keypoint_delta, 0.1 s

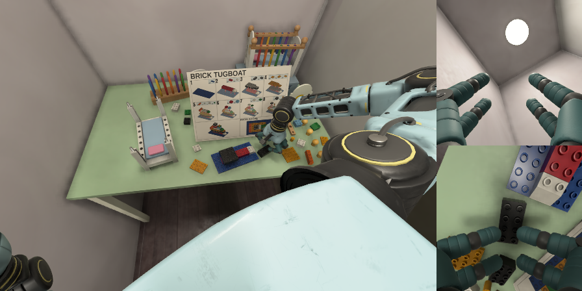R 220 617 392, 0 100 0, -68 0 73, 15, tips 19 -16 109, 19 15 109, -19 16 109, -19 -16 109. L -315 168 9, 15 -95 27, 81 27 52, 46, tips 19 31 131, 19 -32 131, -19 -31 131, -19 31 131. Base. Head -34 57. Camera 658, 0 84 54, 100 0 0

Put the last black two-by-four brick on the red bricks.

R492510496499501492502501506t500499500i500502500m500502500r500498500 L500500500503501502496499498t500501499i500500500m500500500r500500500 B500500500
